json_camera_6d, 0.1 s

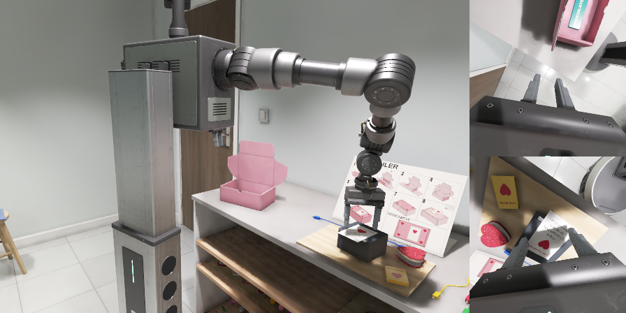R 412 221 959, -3 98 22, -99 -5 12, 79. L -87 -68 1617, 13 98 13, -54 18 -82, 30. Base. Camera 542, 2 -98 -22
{"right": {"position": [0.412, 0.221, 0.959], "rotation": [-0.131, 0.214, -0.968, -0.991, -0.053, 0.123], "gripper": 0.079}, "left": {"position": [-0.087, -0.068, 1.617], "rotation": [0.833, -0.040, -0.551, -0.537, 0.180, -0.824], "gripper": 0.030}, "base": [0.000, 0.000, 0.000]}

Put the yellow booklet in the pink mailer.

{"right": {"position": [0.445, 0.232, 0.912], "rotation": [-0.234, 0.208, -0.950, -0.972, -0.076, 0.223], "gripper": 0.079}, "left": {"position": [-0.087, -0.068, 1.617], "rotation": [0.834, -0.039, -0.551, -0.537, 0.180, -0.824], "gripper": 0.030}, "base": [0.000, 0.000, 0.000]}
